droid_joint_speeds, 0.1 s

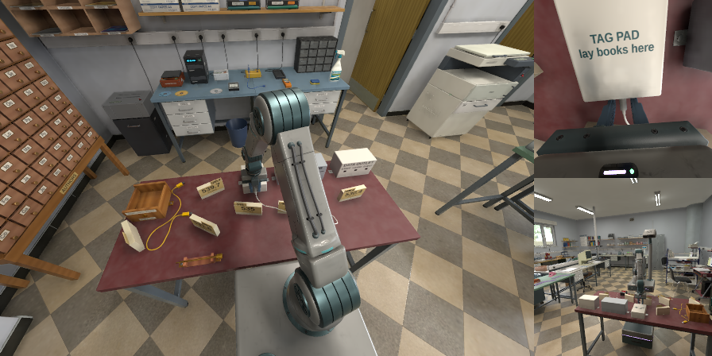R joints -13 39 1 108 0 35 14, 532 117 48, -3 0 -100, 0 -100 0, 26. Torso joints 522. Base. Head -9 49. Camera 1 139 730, 65 -10 -75, -15 -99 0

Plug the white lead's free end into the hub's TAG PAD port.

[0.00, -0.23, 0.00, -0.02, 0.00, 0.25, 0.00, 0.76, 0.001, 0.000, 0.000, 0.00, 0.00, 0.00]
